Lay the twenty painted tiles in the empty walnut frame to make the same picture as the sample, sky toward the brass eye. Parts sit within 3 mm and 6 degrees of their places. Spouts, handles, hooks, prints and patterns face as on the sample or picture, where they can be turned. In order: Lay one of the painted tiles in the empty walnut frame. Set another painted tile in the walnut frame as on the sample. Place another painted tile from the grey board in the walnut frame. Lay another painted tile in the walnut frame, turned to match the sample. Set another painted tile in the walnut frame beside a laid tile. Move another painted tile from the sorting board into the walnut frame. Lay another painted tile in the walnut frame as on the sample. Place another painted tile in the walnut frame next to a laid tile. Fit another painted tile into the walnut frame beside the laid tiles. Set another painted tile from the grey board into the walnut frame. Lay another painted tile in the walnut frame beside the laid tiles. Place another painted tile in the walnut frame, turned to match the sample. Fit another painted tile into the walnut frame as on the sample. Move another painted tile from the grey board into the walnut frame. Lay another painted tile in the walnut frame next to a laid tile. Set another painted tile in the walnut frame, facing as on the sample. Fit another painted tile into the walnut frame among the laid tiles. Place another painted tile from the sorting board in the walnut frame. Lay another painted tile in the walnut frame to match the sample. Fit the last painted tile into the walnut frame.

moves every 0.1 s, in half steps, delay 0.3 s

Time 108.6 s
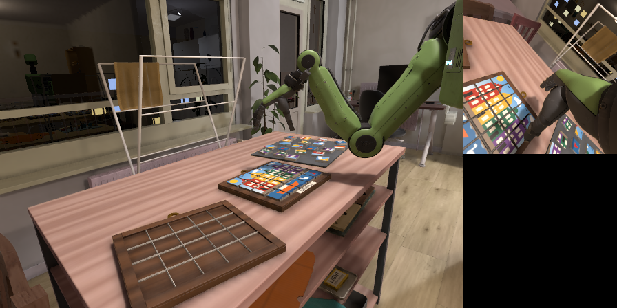C516 R532538459500600501407500536096t515488623i521606624m504606625r487607622e597547438

hold
Rm500498500
Ri498500500m500481499r500489501
Ri496500500m500456485r500458494
Ri495500500m502446462r502437467
Rm502461457r503451448
Ri498500500m502484471r502480459
Rr501497481
Rm500499494r500499493
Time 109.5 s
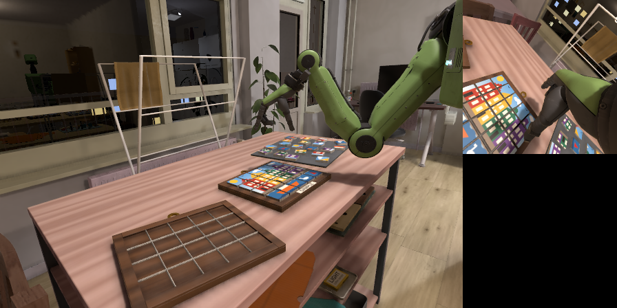C516 R532538459500600501407500536073t515488623i516604624m506547590r489542589e597547438

Rm500500495r500500495
R500496500
R500488500r500501498e500488500
R500478500e502476500
R500466500e502466500
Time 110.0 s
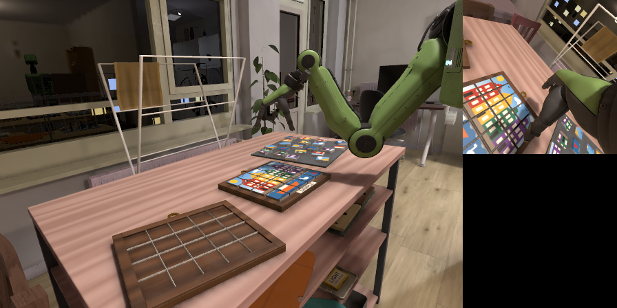C516 R532538459500600501407500536072t515488623i515606624m506544575r490540567e597547438

R500458500e498460500
R500448500e492454503
R500450500e494454502
R500456500e498456500
R500458500e500458500
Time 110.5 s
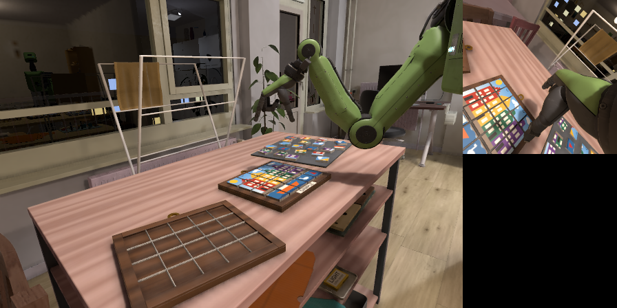C516 R532528459500600501407500536072t515488623i515606624m506544574r490540566e596538438

R500458498e500458500
R500456498e500458500
R500460500e502458500
R500460500e502458500
R502458500e502458500
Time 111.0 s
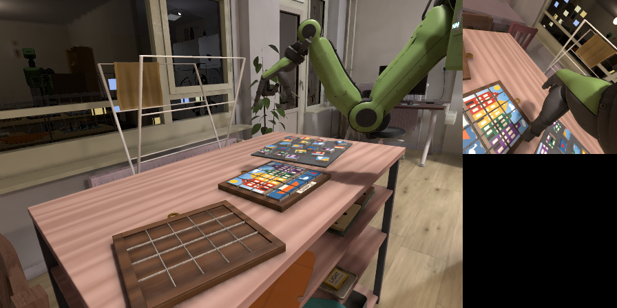C516 R532516459500600501407500536072t515488623i515606624m506544574r490540566e595526438

R500456500e500458500
R500458500e500458500
R500460500e500458500
R500460500e502460500
R500458500e500458500
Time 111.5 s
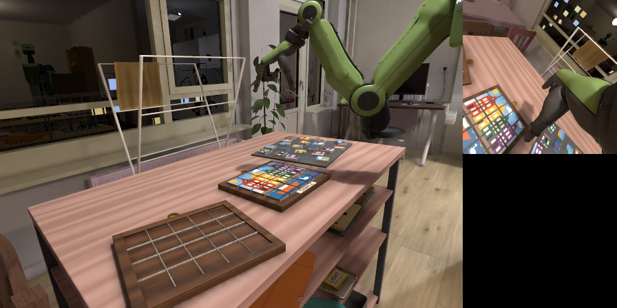C516 R532504459500600501407500536072t515488623i515606624m506544574r490540566e595515438

R500458500e502458500
R500458500e502458500
R500462500e504460498
R500470498e508464497
R500480500e508474497
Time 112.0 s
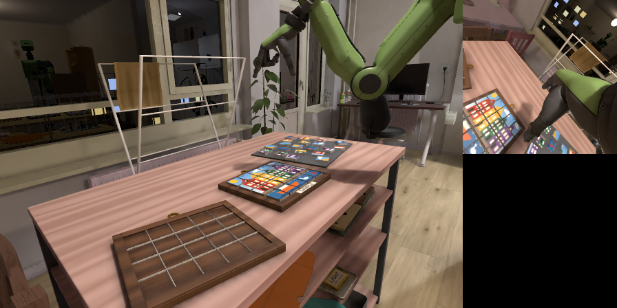C516 R532494459500600501407500536072t515488623i515606624m506544574r490540566e596504438

R500490500
hold
hold
B500500504
B500500517
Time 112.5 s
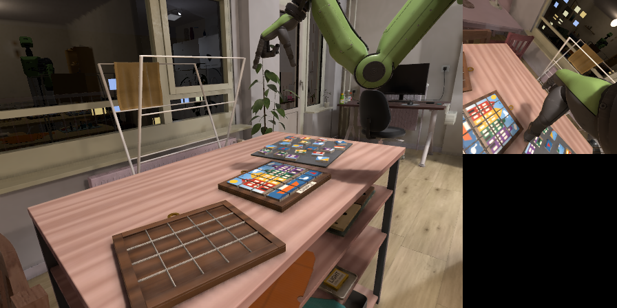C516 R532489459500600501407500536072t515488623i515606624m506544574r490540566e597498438

B500500534
R498500496 B500500551
B500500562
R498500496 B500500567
B500500566
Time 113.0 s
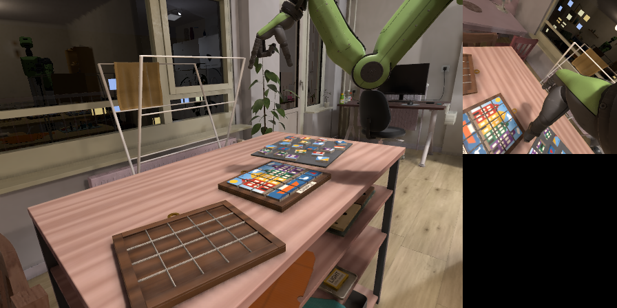C516 R526489449500600501404500528072t515488623i515606624m506544574r490540566e591498434

B500500560
B500500548
B500500532
R500500502 B500500515
hold
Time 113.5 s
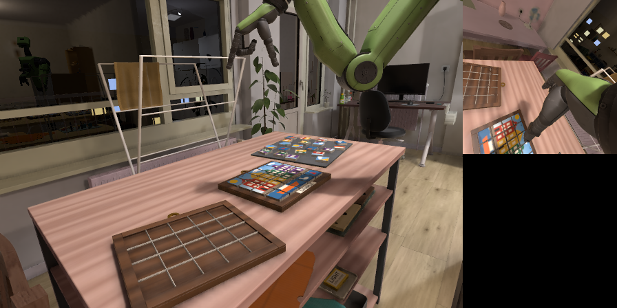C516 R512489421500600501400500505072t515488623i515606624m506544574r490540566e580498421

hold
R502498502
hold
hold
hold
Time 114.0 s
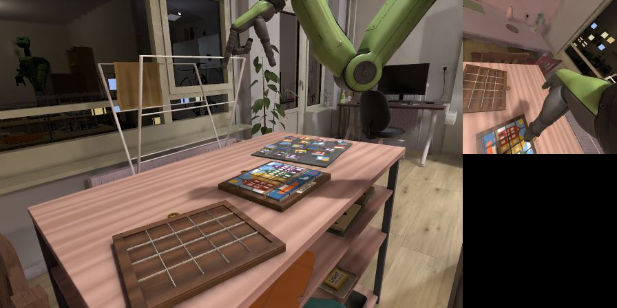C516 R511489418500600501400500503072t515488623i515606624m506544574r490540566e578498419

R505504510500504500500t500507502i500493502
R510510521500512500500t500512502i500489502
R517522541498522500500t500511501i500488501
R526530556498530500500t500510500i500489500
R533536566500534500500t500508499i500491499
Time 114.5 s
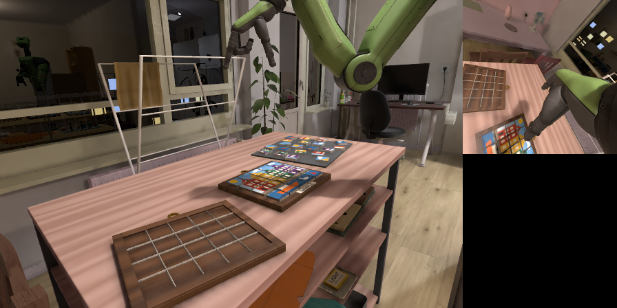C516 R512490421500600501400500508058t515497625i515596626m506544574r490540566e580499421

R535538570500536500500t500504500i500496500
R537540571500538500500t500504500i500497500
R539540571500540500500t500504500i500495500
R541540569500538500500t500515499i500484499m500500498r500500498
R541542567500538500500t500503500i500497500m501500500r500501500
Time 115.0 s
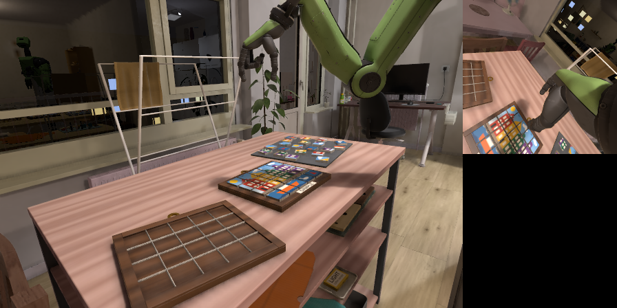C516 R521501438500600500408500540043t515507625i515585625m506544574r490540566e593503437

R541544569500538500500t500497500i500506500m500500501r500500501
R541546569502538500500m500500501
R541546569502538500500
R541548567502538500500
R541548567502538502500
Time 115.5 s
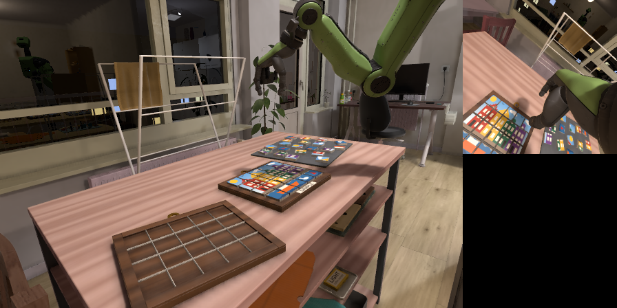C516 R530511454500600500426500567039t515510625i515584625m506544574r490540566e610502454

R539550567502538502500
R539550569502538502500
R541552569502540502500
R541554569502538504500
R541554569502538504500
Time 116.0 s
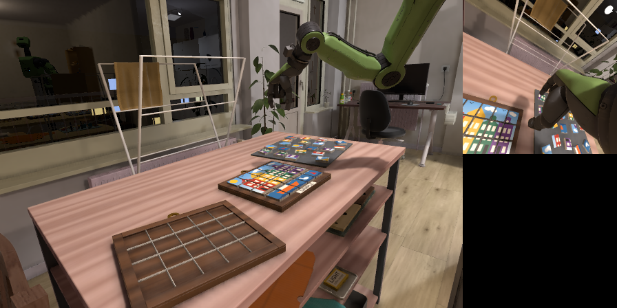C516 R541524472499600501453498588040t515509624i515585625m506544574r490540566e623497466

R543554571504538504500
R547554571504538506500
R549556569504538506500
R551556566504538506500
R555556566504538506500
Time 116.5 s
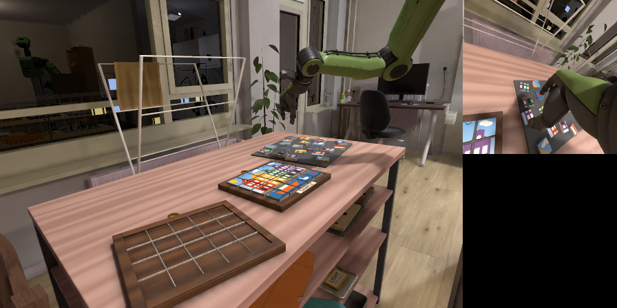C516 R552539491496600505487495599040t515509624i515585625m506544574r490540566e632491473

R559556564505536508500
R561554560505534508500
R558550552504532506500
R545536537504524504500
R530522520502514502500
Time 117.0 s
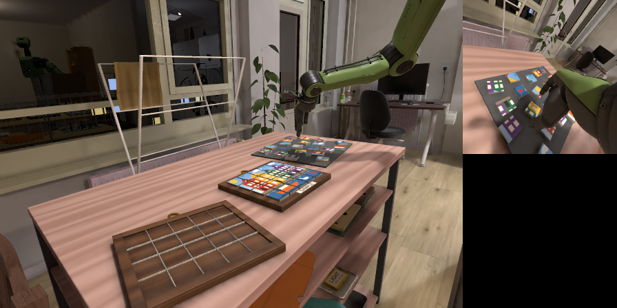C516 R567555508493599510521491597040t515509624i515585625m506544574r490540566e637488475

R515508509502506502500
R506502504
hold
hold
R494506500498502500500
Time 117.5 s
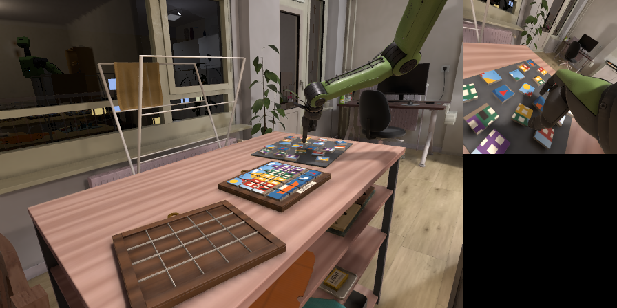C516 R574560514492599514533490594040t515509624i515585625m506544574r490540566e639488475

R490514501
R488526503494502502500
R488536505494502504500
R492540503492502503500
R496538502494502502500
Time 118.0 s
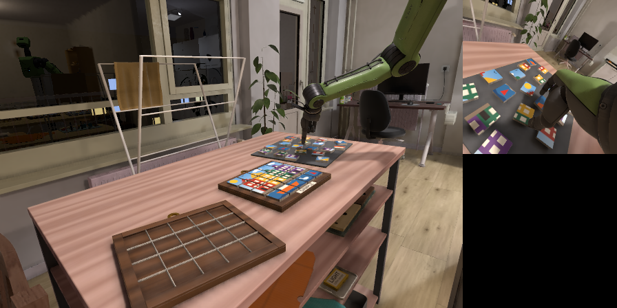C516 R572563514491599512534492594040t515509624i515585625m506544574r490540566e636490473

R500528500496500500500
R502516500498500500500
R500506500
R500502500
hold
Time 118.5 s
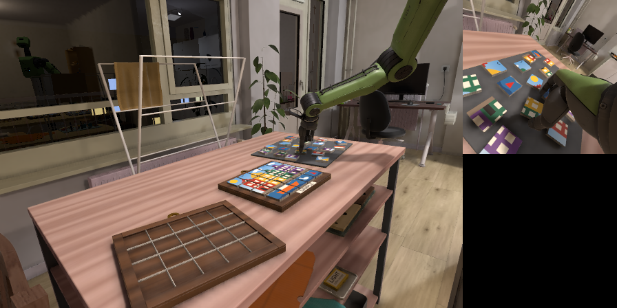C516 R571572515490599507535497594040t515509624i515585625m506544574r490540566e633493470

R500500500500500500500
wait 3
R500502500
R500504500
R500504498
R500504498
R500504500500500500500
R500504500
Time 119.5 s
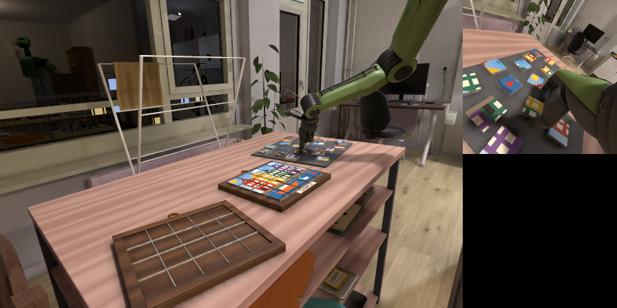C516 R571573515490599506535498594040t515509624i515585625m506544574r490540566e632494470

R500504500
R500504498500500500500
R500504498
R500504500500500500500
R500504500
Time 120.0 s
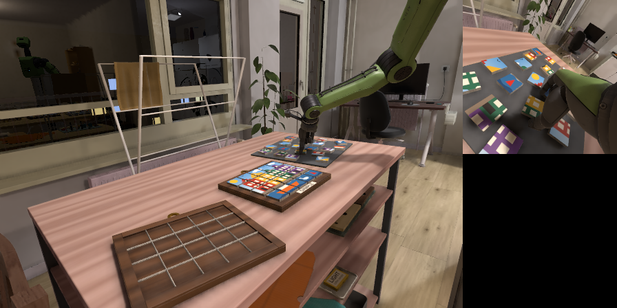C516 R571574515489599506535498594040t515509624i515585625m506544574r490540566e632494469

R500504500
R500504500500500500500
hold
R500504498
R500506500500500500500
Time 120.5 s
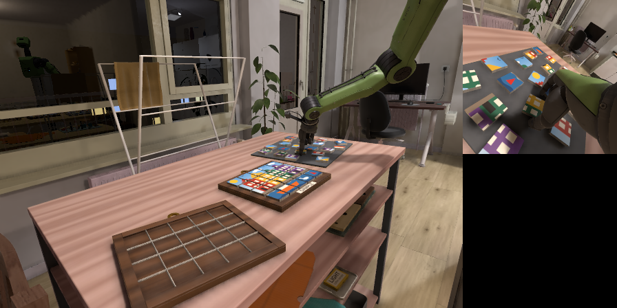C516 R571575515489599505535499594040t515509624i515585625m506544574r490540566e631494469

R500500500
hold
R504500506
Rt501496500
Rt501496500
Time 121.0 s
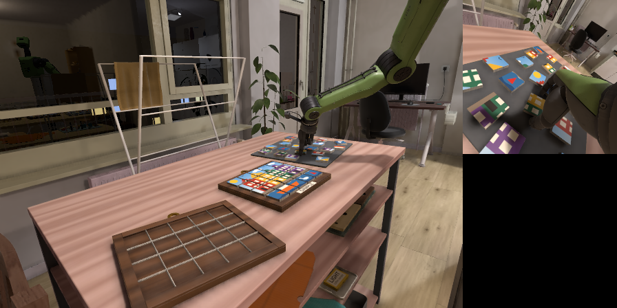C516 R571575514489599505535500594037t515512624i515585625m506544574r490540566e631495469

Rt501495500
hold
R500500504t501494500
R498498502500498498500t501502501i500495500
R498498502t501511501i500487500
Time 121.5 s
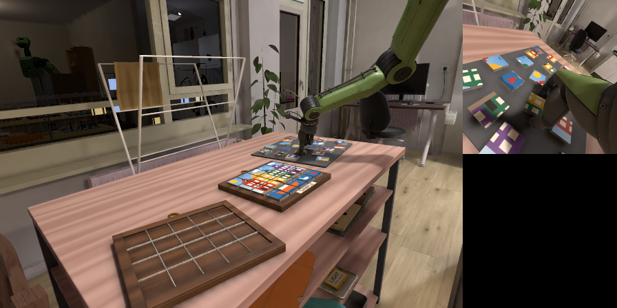C516 R571575514489599505535500594038t514511624i515585625m506544574r490540566e631495469

Rt501511500
Rt502510500
Rt502509500i500499500
Rt502502500i500496500r500500499
Rt503506499i501492499m500500497r500500497
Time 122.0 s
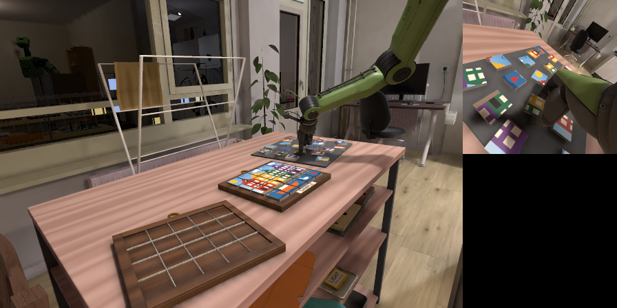C516 R569575513489599504534500594027t513516624i515574625m506544574r490540566e630495468

Rt503510498i501488498
Ri501491498m500500497r500500497
Rt503514498i501490498m500500497r500500497
Rm500500497r500500497
Rm500500497r500500497
Rm500500497r500501497
